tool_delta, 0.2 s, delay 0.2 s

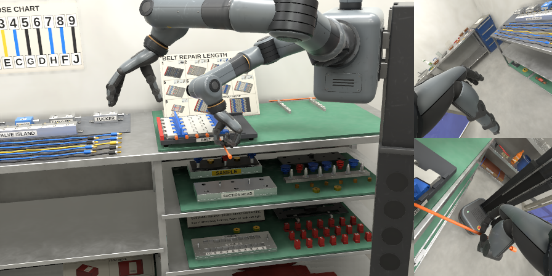R 42 555 1591, -27 96 -2, 96 27 -4, 0, tips 17 36 107, 24 52 109, 6 44 70, -13 41 62. L -195 296 1262, 0 100 0, 100 0 4, 96, tips 17 13 122, 29 -106 123, 6 -107 125, -18 -107 121. Base. Camera 598, -1 31 95, 100 3 0

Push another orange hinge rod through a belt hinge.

R513497501t500502499i500499499m500500500r500500500 L500500500 B500500500
